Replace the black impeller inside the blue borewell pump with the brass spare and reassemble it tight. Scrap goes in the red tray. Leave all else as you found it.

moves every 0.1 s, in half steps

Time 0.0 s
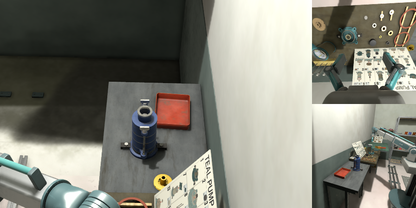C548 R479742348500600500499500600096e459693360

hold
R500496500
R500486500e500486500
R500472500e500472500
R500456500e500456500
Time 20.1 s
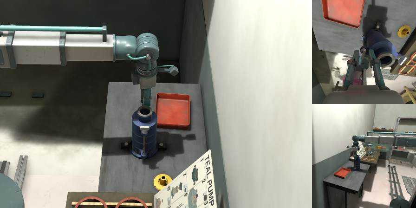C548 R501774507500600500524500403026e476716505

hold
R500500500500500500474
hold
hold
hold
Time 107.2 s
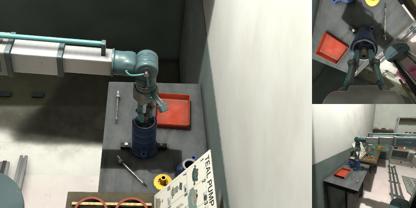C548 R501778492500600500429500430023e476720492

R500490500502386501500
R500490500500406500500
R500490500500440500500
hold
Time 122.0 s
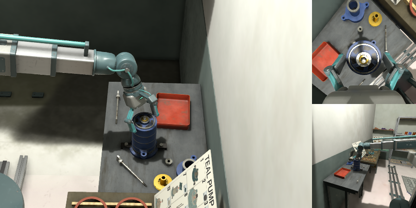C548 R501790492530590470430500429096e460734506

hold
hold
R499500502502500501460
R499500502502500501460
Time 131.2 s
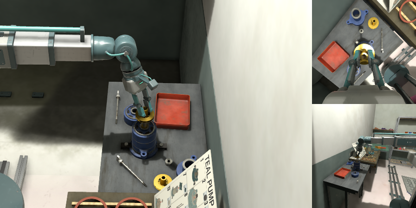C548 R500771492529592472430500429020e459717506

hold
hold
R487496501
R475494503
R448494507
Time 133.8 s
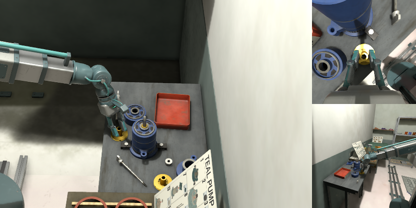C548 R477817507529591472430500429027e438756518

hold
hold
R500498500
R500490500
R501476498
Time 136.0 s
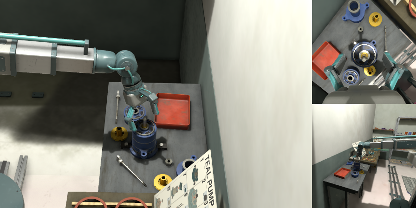C548 R501787492530591471430500429096e460731506

hold
hold
R500512500
R500524500
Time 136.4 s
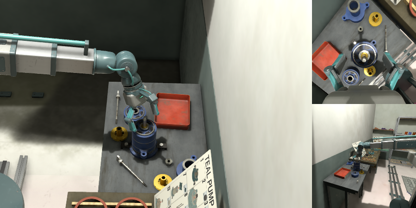C548 R501788492530591471430500429096e460732506

R500546500
R501560498
R500558500
R498544499
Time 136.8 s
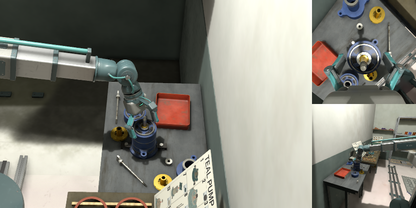C548 R501798492530591470430500429096e460740506

R500524500
hold
R500502500
R500500500500500500460
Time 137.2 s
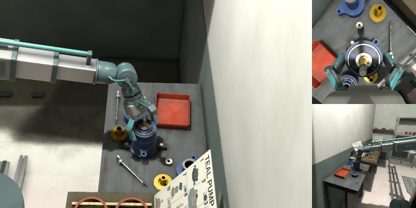C548 R501800492530591470430500429096e460742506

R500500500500500500460
R500500500500500500460
R500500500500500500460
R500500500500500500490
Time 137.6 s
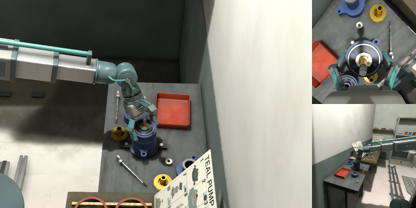C548 R501800492530591470430500429087e460742506

R500500500500500500490
R500498500500500500490
R500492500
R500480500
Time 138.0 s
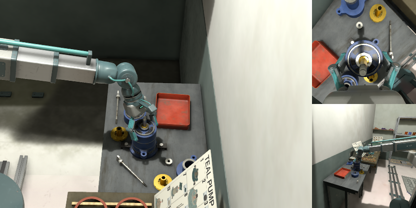C548 R501800492530591470430500429086e460742506

R500460500
R497442501
R497420501
R499406502
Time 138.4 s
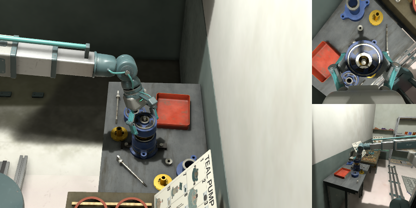C548 R501789492530591471430500429086e460735506

R500406500
R500418500
R500440500
R500460500
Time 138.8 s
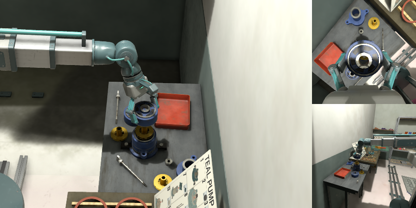C548 R501776492530591471430500429086e459723506

R498478499
hold
hold
R499496502
hold
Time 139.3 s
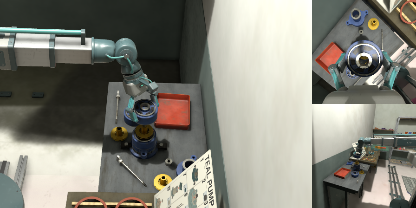C548 R501774492530591470430500429086e459721506

hold
hold
R506492502500504500500
R516488501500508500500
R536482504500514500500
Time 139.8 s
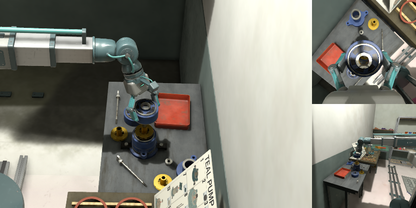C548 R502773492529591470428500430086e461720506

R552482507502518501500
R570498509502526501500
R579522510502530501500
R580558508500530500500
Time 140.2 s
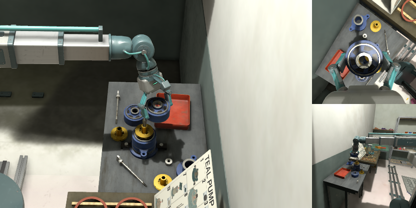C548 R513773493524591467419500441086e475720509

R575586510500528500500
R568604508500526500500
R566610509500526500500
R564612508500526500500
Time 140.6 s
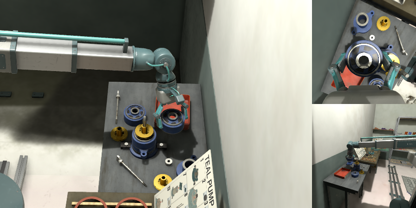C548 R526791494518591463410500456086e491735512

R564610508498524499500
R560604507498522499500
R552594507498520499500
R539572506498514499500
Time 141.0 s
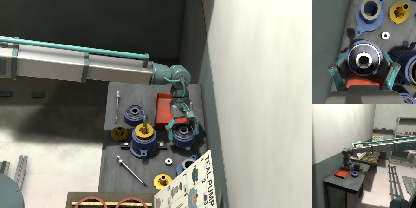C548 R537810495513591460405500469086e506753515

R526554504500510500500
R512536503
R503526502
hold
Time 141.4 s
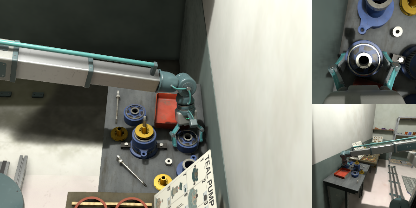C548 R541819496511591459404500474086e511761516

R499502502
hold
hold
R500502500500500500510
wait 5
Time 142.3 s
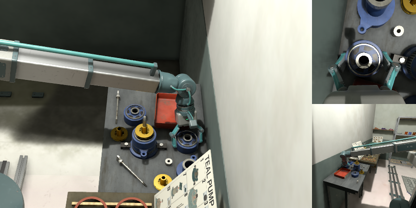C548 R541820496511591460404500474086e511762516

hold
hold
hold
hold
R500494500
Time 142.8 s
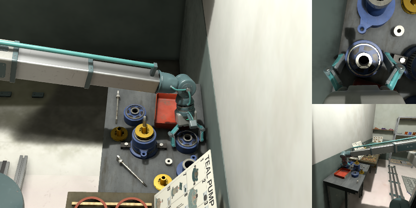C548 R541820496511591460404500474096e510762516

R500482500
R500466500
R498448499
R489436491499498502500
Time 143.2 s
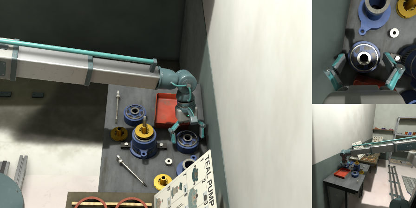C548 R540813496511591460404500474096e510757516

R473428478499494502500
R454424464501488503460
R433424453502482501460
R419424448505476496460
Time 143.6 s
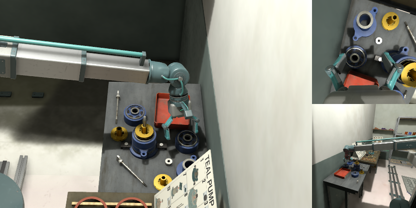C548 R532800489513591461406499466089e502745511

R409428449508472491460
R406434461509468489460
R407442479506466490469
R410450504500464496500
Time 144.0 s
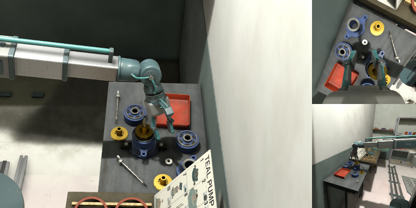C548 R515789484526592469415507448039e479734500

R416460527496464502500
R428470542494466506500
R443480544493472507500
R459490535494480506500
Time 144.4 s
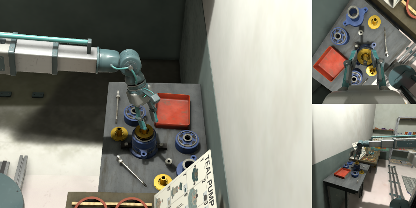C548 R503783490529591471426502432039e463728504

R474502522495488504500
R487508513
R496508507
R498504503
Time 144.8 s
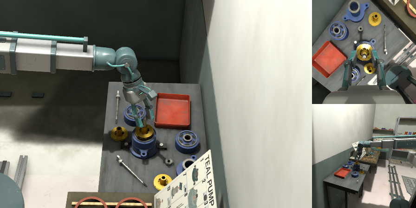C548 R500784493529591471429500429039e459729506

hold
R500502500502498501500
hold
R500500500
R500500500500500500500
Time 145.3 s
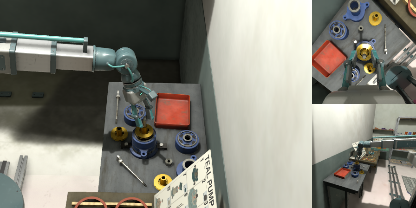C548 R500784493529592472430500429039e459729506

hold
R500500500
R500504500
R498512499
R498524499
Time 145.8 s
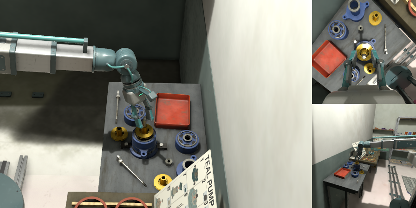C548 R500785493529591472430500429039e459730506

R498538499
R500544500
R500538500
R500524500
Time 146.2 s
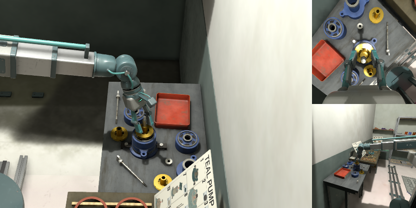C548 R500792493529591472430500429039e459735506

hold
hold
hold
R500500500500500500461
hold
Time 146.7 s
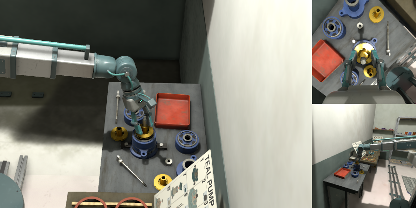C548 R500793493529591472430500429039e459736506

hold
hold
hold
hold
